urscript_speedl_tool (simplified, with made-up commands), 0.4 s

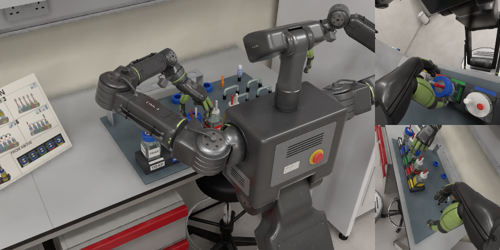R 367 754 1323, 0 100 1, -97 -1 25, 52, tips 15 13 125, 24 80 125, 6 80 126, -10 40 65, -21 39 59. L 11 881 1224, -2 100 -2, -97 -1 23, 60, tips 15 -9 124, 23 -85 126, 6 -84 125, -10 -40 66, -21 -39 59. Base. Camera 1038, -1 60 80, 100 2 0

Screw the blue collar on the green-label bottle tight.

right: speedl(in_tool([0.001, 0.000, -0.001, 0.00, 0.00, 0.00]), a=5)
right: rq_move(116)
right: set_thumb([0.000, 0.000, 0.000])
right: set_index([0.000, 0.000, 0.000])
right: set_middle([0.000, 0.000, 0.000])
right: set_ring([0.000, 0.000, 0.000])
right: set_little([0.000, 0.000, 0.000])
left: speedl(in_tool([0.002, 0.001, -0.002, 0.00, 0.01, -1.99]), a=5)
left: rq_move(95)
left: set_thumb([0.000, 0.000, 0.000])
left: set_index([0.000, 0.000, 0.000])
left: set_middle([0.000, 0.000, 0.000])
left: set_ring([0.000, 0.000, 0.000])
left: set_little([0.000, 0.000, 0.000])
set_base([0.000, 0.000, 0.000])
